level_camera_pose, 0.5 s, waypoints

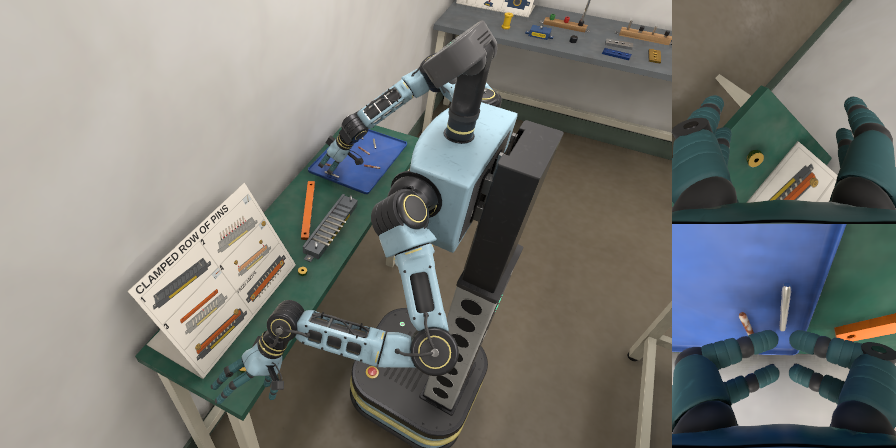R -22 1094 1349, -40 89 20, -44 1 -90, 8, tips 19 -12 110, 19 12 109, -19 12 109, -19 -12 109. L -199 1051 493, -46 84 -30, -78 -54 -31, 112, tips 19 66 131, 19 -66 131, -19 -66 131, -19 66 131. Base. Camera 1134, 0 72 70, 100 -1 0
R494774587460589520456501410008t500500500i500500500m500500500r500500500 L450763373454584470422446469112t500500500i500500500m500500500r500500500 B500500500

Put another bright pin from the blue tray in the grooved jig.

R493781589461589523450500414008t500499500
